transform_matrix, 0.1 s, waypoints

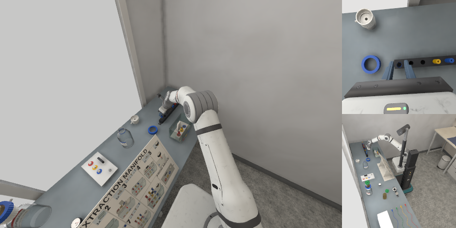R 489 601 98, 0 42 -91, 100 2 1, 28. Base. Head 33 46. Camera -8 193 755, 59 37 -72, 54 -84 0
matrix: -0.021 1.000 -0.003 0.489 0.906 0.020 0.422 0.601 0.422 0.006 -0.906 0.098; gripper: 0.028
base: 0.000 0.000 0.000
head: 0.567 0.804

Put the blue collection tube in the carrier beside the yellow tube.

matrix: -0.022 1.000 0.003 0.488 0.905 0.019 0.426 0.600 0.426 0.012 -0.905 0.077
base: 0.000 0.000 -0.001
head: 0.559 0.803
